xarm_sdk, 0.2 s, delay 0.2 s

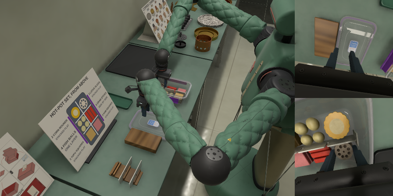R 651 -30 853, 0 0 -100, 99 -13 0, 46. L 652 326 961, 0 -1 -100, -14 -99 0, 30. Base. Camera 408 1195 1863, 19 -72 -67, -97 -26 0
right.set_servo_cartesian([651.1, -29.6, 852.7, -180.0, 0.2, 82.8])
right.set_gripper_position(354)
left.set_servo_cartesian([651.6, 326.1, 961.2, 179.7, -0.2, -8.0])
left.set_gripper_position(235)
base.move(0.0, 0.0, 0.0)

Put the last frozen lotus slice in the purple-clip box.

right.set_servo_cartesian([651.4, -30.0, 853.4, -180.0, 0.2, 82.8])
right.set_gripper_position(470)
left.set_servo_cartesian([651.8, 325.9, 961.0, 179.7, -0.2, -8.0])
base.move(0.1, -0.1, 0.0)
